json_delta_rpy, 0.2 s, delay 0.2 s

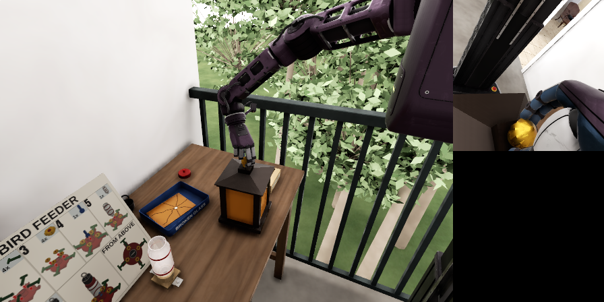R 454 -156 995, 0 0 -100, -79 61 0, 34, tips 13 16 105, 20 63 105, 5 63 105, -8 34 55, -18 33 50. Base. Camera 131 436 1450, 47 -71 -53, -84 -54 -4

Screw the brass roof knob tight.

{"arm": {"position": {"x": -0.3, "y": -0.3, "z": -0.2}, "rotation": {"roll": -0.1, "pitch": 0.1, "yaw": 23.1}, "grip": 0.43}}
